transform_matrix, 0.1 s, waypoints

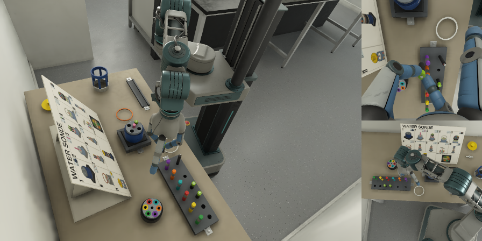R 341 400 177, 0 1 -100, -83 56 1, 7, tips 0 -14 156, 107 0 151, 0 13 157, -108 0 151. Camera 525 795 819, -32 -57 -76, -94 31 16
matrix: -0.558 -0.830 -0.003 0.341 -0.830 0.558 0.010 0.400 -0.006 0.008 -1.000 0.177; gripper: 0.007; thumb: 0.000 -0.014 0.156; index: 0.107 0.000 0.151; middle: 0.000 0.013 0.157; ring: -0.108 0.000 0.151

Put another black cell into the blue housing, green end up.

matrix: -0.574 -0.819 -0.004 0.386 -0.819 0.574 0.002 0.321 0.000 0.004 -1.000 0.181; gripper: 0.000; thumb: 0.000 0.004 0.145; index: 0.102 0.000 0.154; middle: 0.000 -0.015 0.138; ring: -0.109 0.000 0.150
